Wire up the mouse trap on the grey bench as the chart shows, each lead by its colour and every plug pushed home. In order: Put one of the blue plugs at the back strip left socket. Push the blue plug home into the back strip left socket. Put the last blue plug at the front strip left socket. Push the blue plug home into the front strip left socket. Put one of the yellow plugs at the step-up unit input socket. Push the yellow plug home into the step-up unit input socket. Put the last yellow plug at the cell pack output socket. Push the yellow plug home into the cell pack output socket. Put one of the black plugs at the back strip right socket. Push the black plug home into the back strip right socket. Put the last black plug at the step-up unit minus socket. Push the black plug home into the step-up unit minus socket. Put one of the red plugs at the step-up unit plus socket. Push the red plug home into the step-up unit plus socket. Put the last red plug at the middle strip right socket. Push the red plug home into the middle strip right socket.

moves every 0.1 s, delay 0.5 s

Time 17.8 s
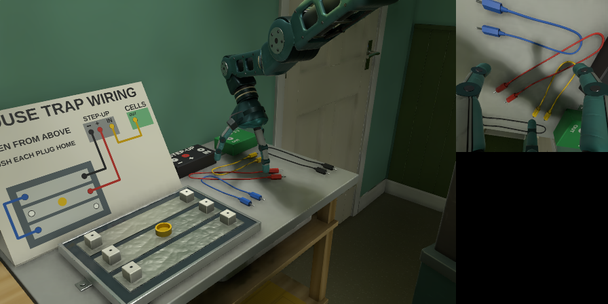C524 R512612502500600500449500586148t500416653i573542653m427542653e533529464

hold
R497499501501497501500t500506500i495497500m505497500
R492498504501494504500t500512500i490494500m510494500
R489498505502490506500t500511500i490494500m510494500
R487497505502488506500t500509500i491495500m509495500
R486499502502486506500t500506500i491495500m509495500
R484497503502485507500t500505500i491495500m509495500
R485499501502483507500t500505500i491495500m509495500
R485498500502482507500t500507500i491495500m509495500
R486499497501480506500t500508500i490494500m510494500
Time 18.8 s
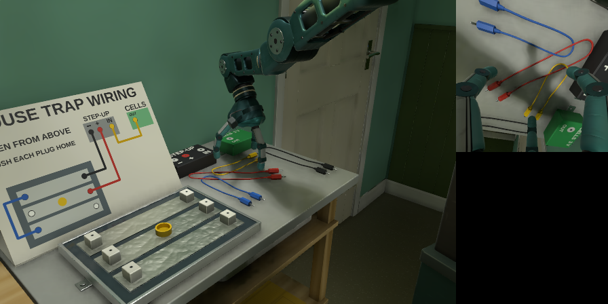C524 R509612503494600502441495580128t500428653i562536653m438536653e533530464

R486499495500479506500t500508500i490494500m510494500
R486500494500478506500t500508500i490494500m510494500
R488500492500478505500t500508500i490494500m510494500
R489501491500477505500t500508500i489494500m511494500
R491501489499476504500t500509500i489494500m511494500
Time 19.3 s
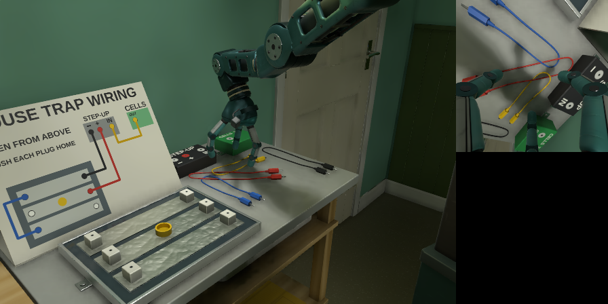C524 R501611504482598500421485559101t500438653i549528653m451528653e531532461

R493501488498475503500t500512500i489493500m511494500
R495502487498475503500t500512500i489493500m511493500
R498503485497474502500t500513499i495497499m505497499
R500503485497474501500t500513499i495497499m505497499
R501503485497474500500t500513500
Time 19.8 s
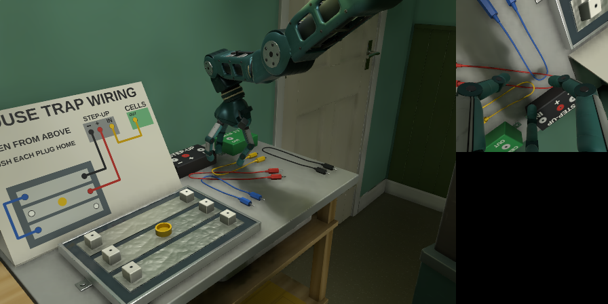C524 R494611499474596490406477524068t500450653i534519653m466519653e530535457

R503504484496474499500t500502499i494496498m506496498
R506504485496475498500t500510495i483490492m518490492
R508503485496475497500t500501500i500500501m500500501
R510504486495475497500t500510498i493496497m507496497
R511504487495476496500t500496503i509505504m491505504
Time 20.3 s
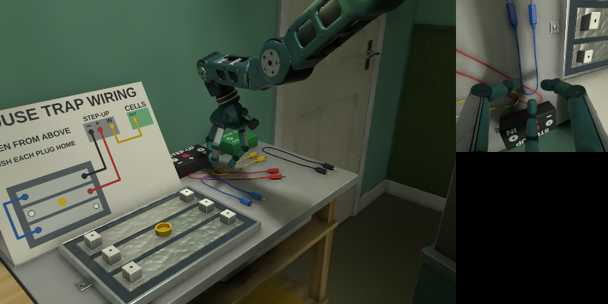C524 R493612492479594474406474480037t500470652i522513652m478513652e529538453

R512504488494477496500t500499501i501501501m499501501
R513503489494477495500t500497502i507504503m493504503
R514503490494478495500
R514503490494479494500
R515503491494481494500
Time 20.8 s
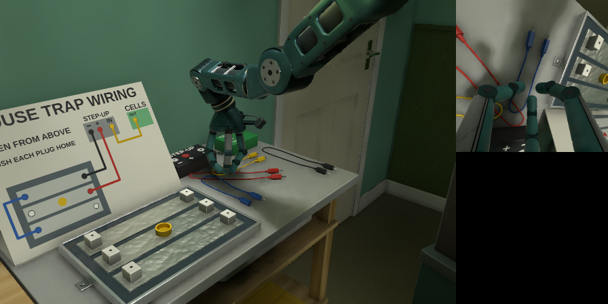C524 R498614484498592461423474442017t500480650i513507649m487507649e528542448

R515502493495482494500
R514502493495483494500
R514502494494485494500
R513503494494487495500
R512502495495488495500
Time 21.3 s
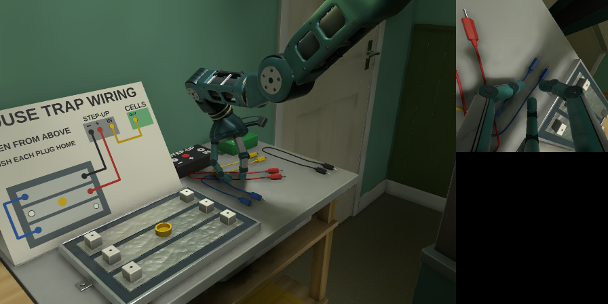C524 R506615478524587456448473419029t500477652i520511652m480511652e528544444

R509502496497491496500
hold
hold
hold
hold
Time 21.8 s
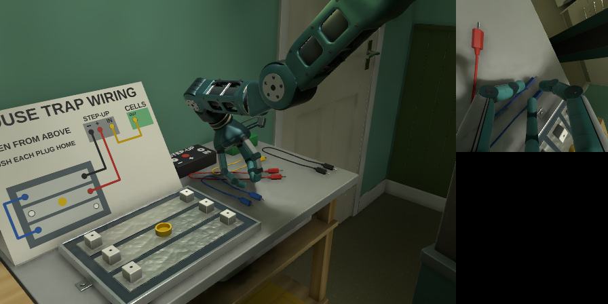C524 R513616475544579457469469410030t500477652i520511652m480511652e528547441

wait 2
R500504495500501500500
R501509491
R501513492499501499500
R500514496
R499512500
R500508500
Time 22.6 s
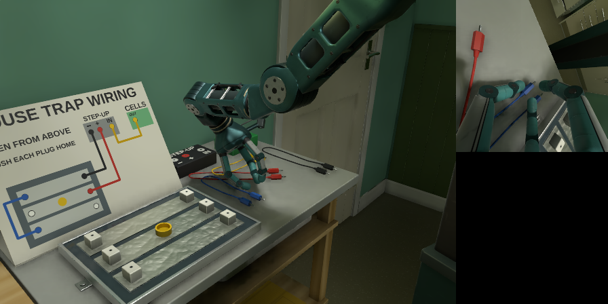C524 R515617475549577458473468409030t500477652i520511652m480511652e529548439

hold
R500503499
Rt500498501
hold
Rt500497501
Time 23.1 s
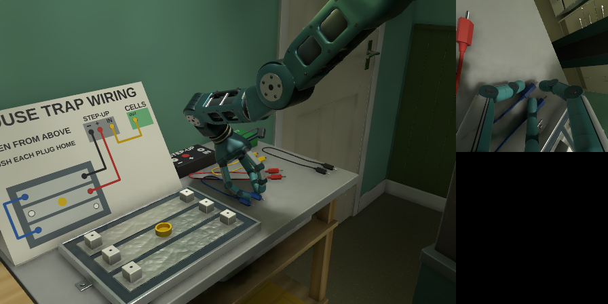C524 R516622472549576457471468410029t500478652i520511652m480511652e527546440

Rt500498501
Rt500503501i496498500m504498500
hold
R500502499t500504500i496497500m504498500
Rt500504500i496497500m504498500
Rt500504500i496498500m504498500
Ri496497500m504498500
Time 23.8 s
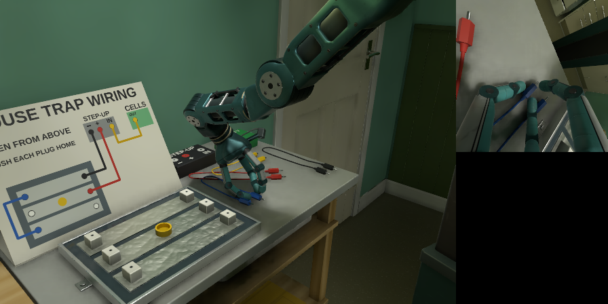C524 R516623472549576457471468410028t500478652i520511652m480511652e526546440

Rt500498500i495497500m499500500
Rt500501500i499499499m502499499
Rt500511494i487492491m515491491
Rt500521489i477486482m527485482
Rt500526484i473484477m531482475
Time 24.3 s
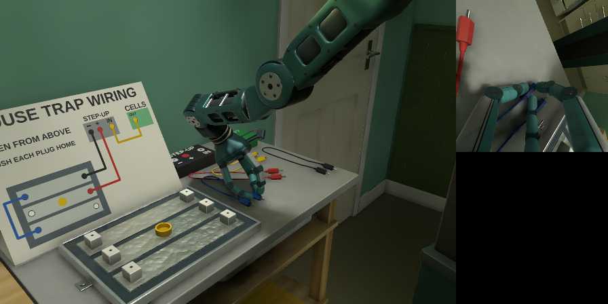C524 R515623472549576457471468410016t500485652i514508653m486508653e527546440

Rt500523486i481489485m528483477
Ri481489484
R500502500
R500503500
hold
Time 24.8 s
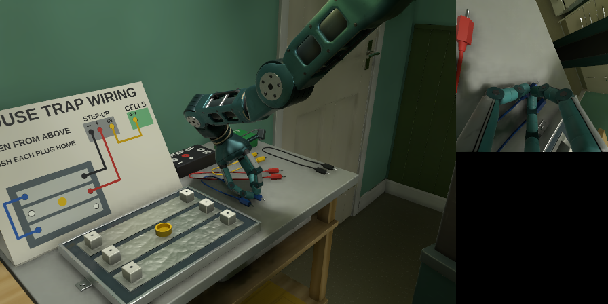C524 R516623472549576457471468410001t500488650i502501646m490506651e527546440

R500504500
hold
hold
hold
R500502500
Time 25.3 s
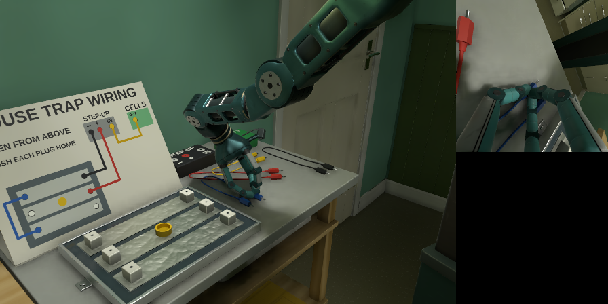C524 R516623472549576457471468410000t500489650i501501646m490506651e526546440

R500498500
R500494500
R500490500t500519489i485491487m525485480
R501487500t500514492i490494492m520488486
R501485499
R500488500
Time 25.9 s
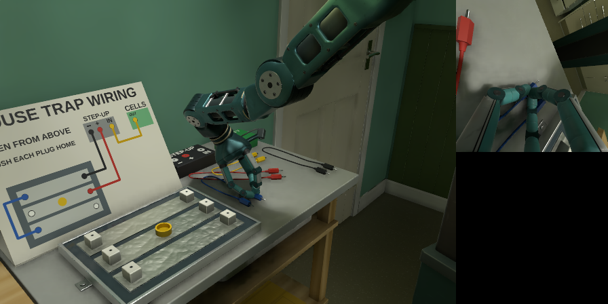C524 R515623472549576457471468410000t500489650i501501646m490506651e526546440

R500494500
hold
hold
R500498500
R499488501
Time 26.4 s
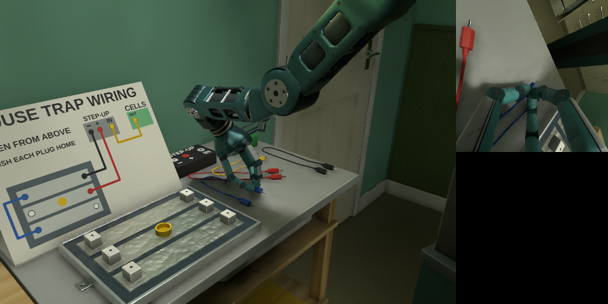C524 R516617472549576457471468410000t500489650i501500646m490506651e529549438

R498475502
R495458505503499501500
R492445508506498503500t500516491i488493491m522487484
R488438511511495506500t500518489i486492488m525485481
R485437514515492509500t500520487i483490485m527484478
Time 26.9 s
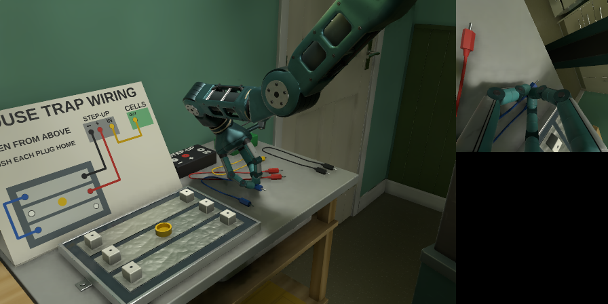C524 R516616472549576457471468410000t500489650i501500646m490506651e529549438

R483436515519491511500t500522487i482489484m528483477
R482436516520491511500m528483476
R482436517518492511500t500521487
R482436518516493511500
R484436517514493512500
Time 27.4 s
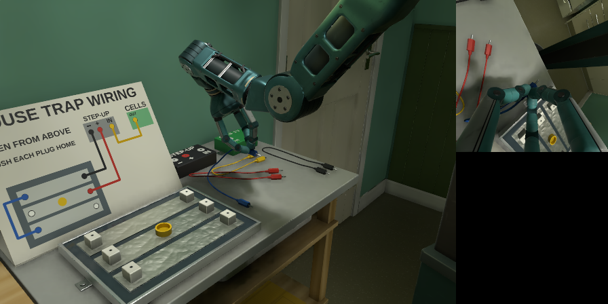C524 R511591476545584469478477405000t500489650i501500646m490506651e530551435

R486437515514493513500
R489438511514493513500t500516491i487493490m523486483
R492439508514493514500
R495443505514492515500t500515491i488493491m522487484
R498449502514492515500t500514492i490494492m520487485
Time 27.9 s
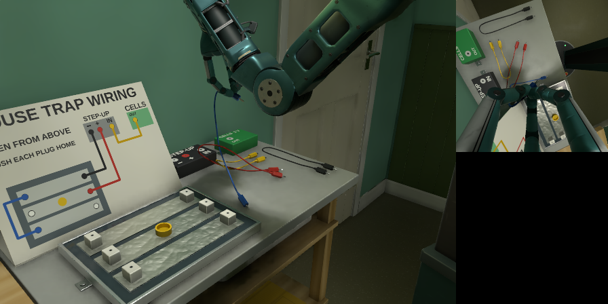C524 R501558485527596503494505400000t500489650i501500646m490506651e525548435

R500459497513492516500t500515491i488493491m522487484
R501468492512491516500m522487484
R501478484511491516500m522487484
R500487477509491514500t500514492i490494492m520487485
R495494470505496507500t500515492i488493491m522487484
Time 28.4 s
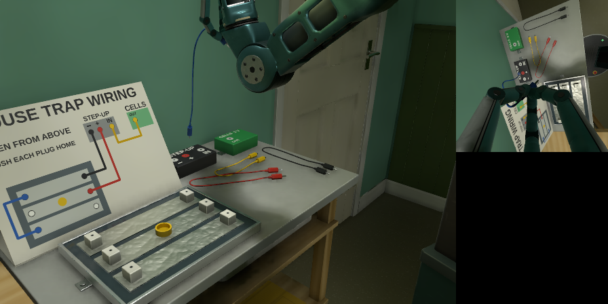C524 R496527491499596529503529404000t500489651i501500646m490506651e517538441

R491498464502504499500i490494492m520487485
R490501453499512498500i488493491m522487484
R491501443497516500500t500518489i486492488m524485481
R494500438496515502500t500521487i483490485m527483477
R497500440496511502500t500522486i482490483m528483476
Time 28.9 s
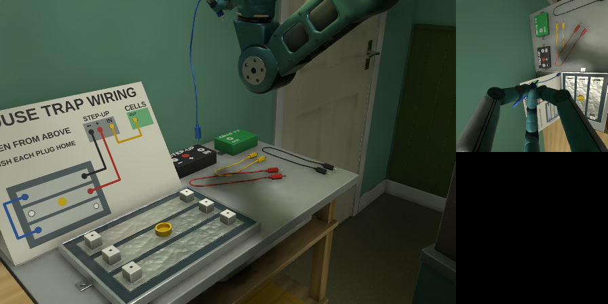C524 R495514484468584544506548412000t500489651i501500646m490506651e518539441

R498500448497506501500i481489483m529482475
R497500456497502500500m529482475
R496500465
R495500473498498500500
R494500482499496500500t500520488i484491486m527483478
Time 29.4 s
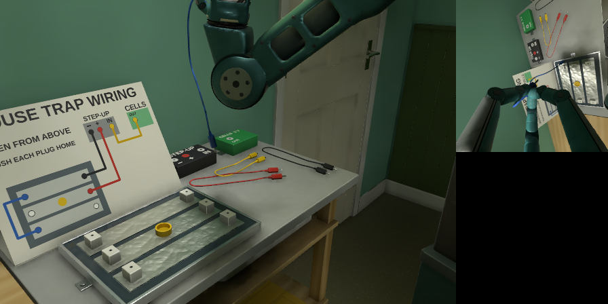C524 R492514457476585547488546412000t500489651i500500646m490506651e506539417

R495500490499496500500t500515492i489494492m521487485
R497500496m521487485
R499500499m521487485
Rm521487485
hold
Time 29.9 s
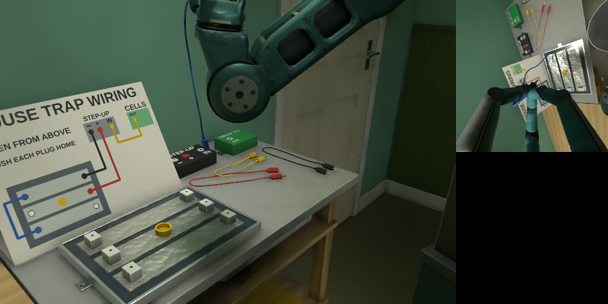C524 R491514438476586545486543411000t500489650i500500646m490506651e503537397

Rm521486485
Rm521486485
Rm521486484
Rm521486484
Rm521486484
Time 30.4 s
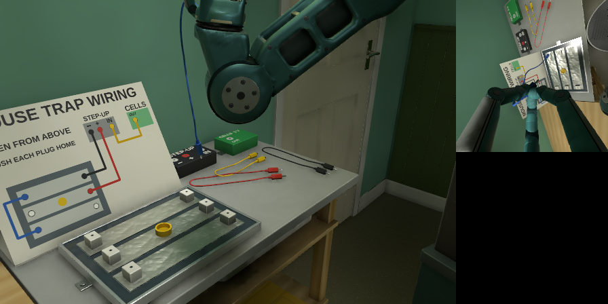C524 R490514436475586543489542410000t500489651i501500646m490506652e503537395

Rm521486484
Rm521486484
Rm521486484
Rm521486484
Rm521486484
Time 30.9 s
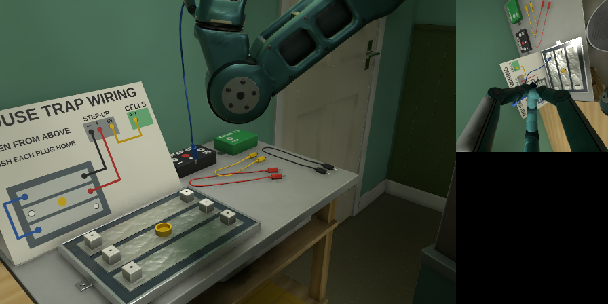C524 R490514436475586543489542410000t500489651i501500646m490506652e503537395

Rm521486484
Rm521486484
Rm521486484
Rm521486484
Rm521486484
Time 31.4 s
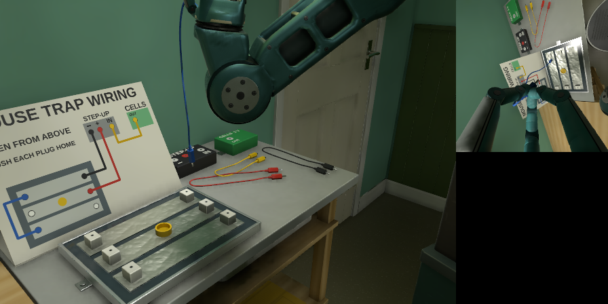C524 R490514436475586543489542410000t500489651i501500646m490506652e503537395

Rm521486484
Rm521486484
Rm521486484
Rm521486484
Rm521486484
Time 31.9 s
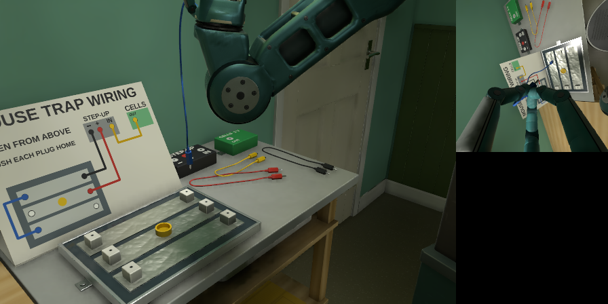C524 R490514436475586543489542410000t500489651i501500646m490506652e503537395

Rm521486484
Rm521486484
Rm521486484
Rm521485484
Rm521485484
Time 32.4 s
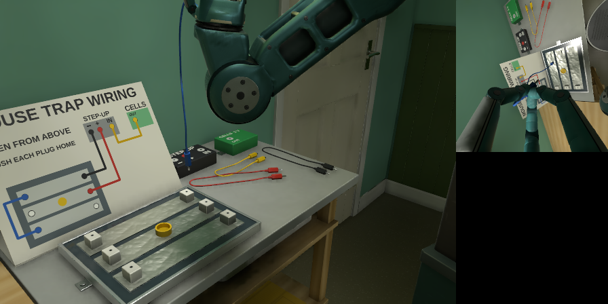C524 R490514436475586543489542410000t500489651i501500646m490506652e503537395

Rm521485484
Rm521485484
Rm521485484
Rm521485484
Rm521485484
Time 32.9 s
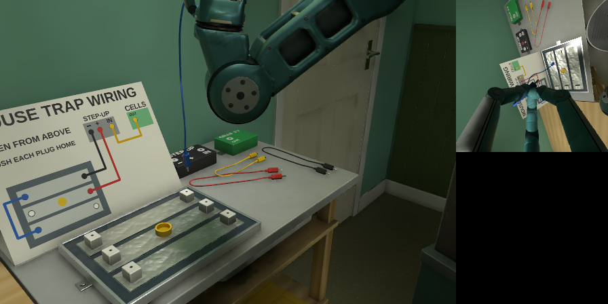C524 R490514436475586543489542410000t500489651i501500646m490506652e503537395

Rm521485484
Rm521485484
Rm521485484
Rm521485484
Rm521485484
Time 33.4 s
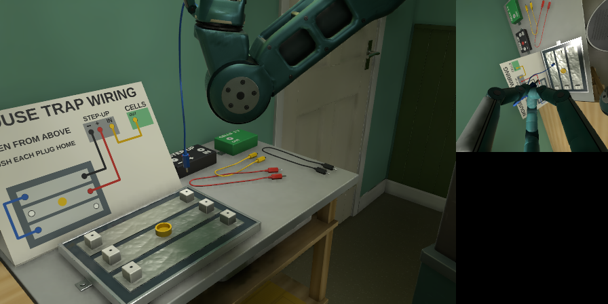C524 R490514436475586543489542410000t500489651i501500646m490506652e503537395

Rm521485484
R501500500501500499500m521485484
R502501499m521485484
R504503497502501498500m521485483
R508506495503501496500t501515492m521485483
R511508493505502494500t501515492m521485483
